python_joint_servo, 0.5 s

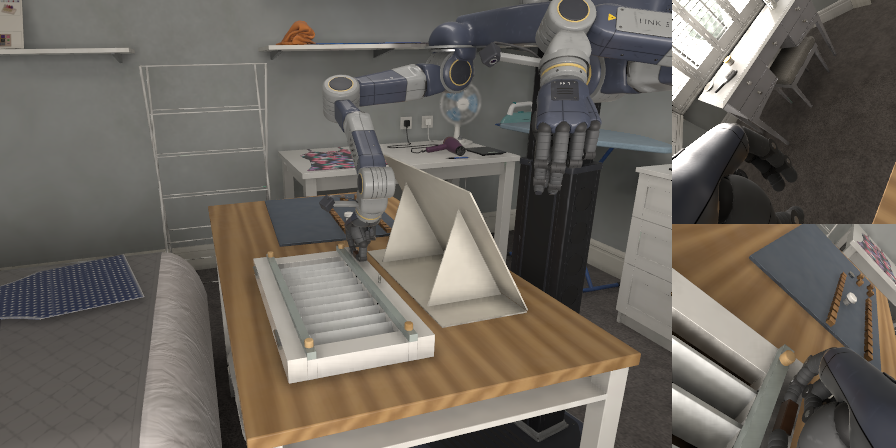R joints 7 78 -119 75 -97 95 -5, 415 -115 40, -3 3 -100, -23 -97 -2, 15, tips 17 26 107, 17 66 108, 6 44 63, -10 42 56, -22 41 51. L joints 85 97 -74 122 67 -94 80, 398 379 326, 0 0 -100, -70 -71 0, 21, tips 14 -29 124, 24 -65 126, 6 -65 125, -10 -40 66, -21 -39 60. Torso joints 639. Base. Camera 966 837 490, -44 -84 -31, -88 47 -2
right.servo_j([0.116, 1.353, -2.077, 1.302, -1.686, 1.651, -0.080])
right.gripper.move(0.015)
right.move_thumb(0.017, 0.026, 0.107)
right.move_index(0.017, 0.066, 0.108)
right.move_middle(0.006, 0.044, 0.063)
right.move_ring(-0.010, 0.042, 0.056)
right.move_little(-0.022, 0.041, 0.051)
left.servo_j([1.486, 1.692, -1.295, 2.127, 1.177, -1.642, 1.390])
left.gripper.move(0.021)
left.move_thumb(0.014, -0.029, 0.124)
left.move_index(0.024, -0.065, 0.126)
left.move_middle(0.006, -0.065, 0.125)
left.move_ring(-0.010, -0.040, 0.066)
left.move_little(-0.021, -0.039, 0.060)
torso.move(0.639)
base.move(0.000, 0.000, 0.000)

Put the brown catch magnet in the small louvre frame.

right.servo_j([0.117, 1.353, -2.077, 1.302, -1.686, 1.650, -0.082])
right.gripper.move(0.022)
right.move_thumb(0.016, 0.021, 0.107)
right.move_index(0.017, 0.071, 0.108)
right.move_middle(0.006, 0.045, 0.063)
right.move_ring(-0.011, 0.042, 0.057)
right.move_little(-0.021, 0.041, 0.052)
left.servo_j([1.485, 1.692, -1.296, 2.126, 1.177, -1.642, 1.390])
left.gripper.move(0.022)
left.move_thumb(0.015, -0.029, 0.124)
